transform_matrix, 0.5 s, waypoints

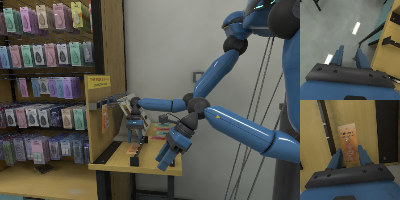R 615 -163 37, 0 30 -95, 100 0 0, 49. L 430 196 117, 55 14 -82, 24 -97 0, 40. Base. Camera 384 719 410, 15 -98 -14, -99 -15 -2
right matrix: -0.003 1.000 -0.001 0.615 0.953 0.003 0.303 -0.163 0.303 0.000 -0.953 0.037; gripper: 0.049
left matrix: 0.798 0.239 0.553 0.430 0.196 -0.971 0.137 0.196 0.569 -0.001 -0.822 0.117; gripper: 0.040
base: 0.000 0.000 0.000

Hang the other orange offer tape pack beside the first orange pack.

right matrix: -0.003 1.000 0.008 0.615 0.951 0.001 0.308 -0.163 0.308 0.008 -0.951 0.020
left matrix: 0.798 0.239 0.553 0.429 0.196 -0.971 0.137 0.195 0.569 -0.001 -0.822 0.117
